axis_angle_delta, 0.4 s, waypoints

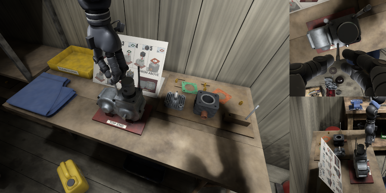R 495 215 286, 0 0 -100, -46 -89 0, 14, tips 0 -19 177, 15 18 178, -15 17 178. Base. Camera 133 15 606, 66 15 -74, 21 -98 0

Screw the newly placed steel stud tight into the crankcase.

position: -0.1 -0.6 0.1; rotation: 0.00 0.00 1.00 47.5; gripper: 1.4; thumb: 0.0 0.0 0.0; index: 0.0 0.0 0.0; middle: 0.0 0.0 0.0
base: 0.0 0.0 0.0
